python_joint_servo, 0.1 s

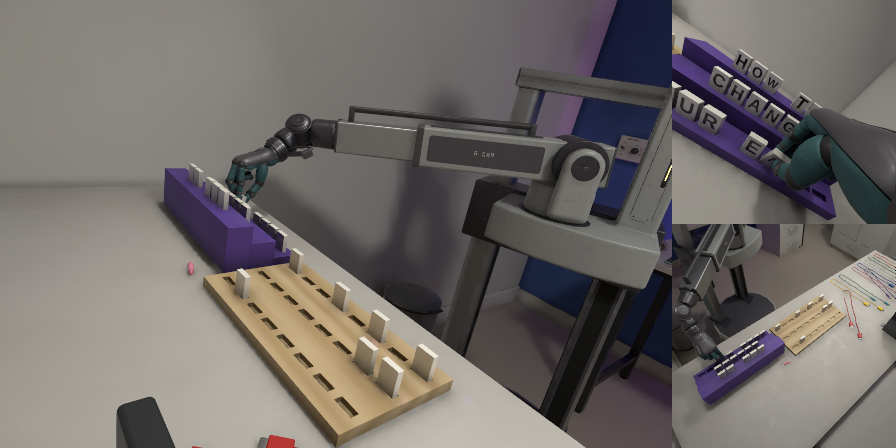R joints 67 85 174 48 -58 -61, 464 -622 879, 28 2 -96, 90 -35 26, 5, tips 15 38 122, 23 58 122, 5 58 122, -7 29 64, -17 31 56. Torso joints 596. Base. Camera 1192 92 1200, -81 -49 -33, -56 81 17
arm.servo_j([1.172, 1.485, 0.174, 0.840, -1.012, -1.068])
arm.gripper.move(0.005)
arm.move_thumb(0.015, 0.038, 0.122)
arm.move_index(0.023, 0.058, 0.122)
arm.move_middle(0.005, 0.058, 0.122)
arm.move_ring(-0.007, 0.029, 0.064)
arm.move_little(-0.017, 0.031, 0.056)
torso.move(0.596)
base.move(0.000, 0.000, 0.000)

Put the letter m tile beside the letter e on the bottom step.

arm.servo_j([1.140, 1.506, 0.181, 0.704, -1.025, -0.995])
arm.gripper.move(0.000)
arm.move_thumb(0.017, 0.054, 0.115)
arm.move_index(0.022, 0.051, 0.120)
arm.move_middle(0.006, 0.050, 0.119)
arm.move_ring(-0.008, 0.029, 0.063)
arm.move_little(-0.017, 0.031, 0.058)
